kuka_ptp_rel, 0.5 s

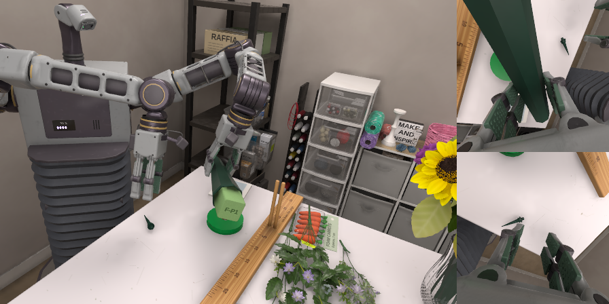R joints 120 -15 -105 63 -69 88 7, 534 210 136, 24 -15 -96, 88 -37 28, 45. L joints -12 118 16 103 133 -85 10, 485 405 148, -6 -27 -96, -13 -95 28, 46. Torso joints 297. Camera 1191 196 581, -85 28 -46, 27 96 9

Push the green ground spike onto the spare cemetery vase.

R: PTP_REL {A1 -1.23, A2 0.89, A3 0.32, A4 -0.03, A5 4.82, A6 0.42, A7 19.07}
L: GRIP(36.4)
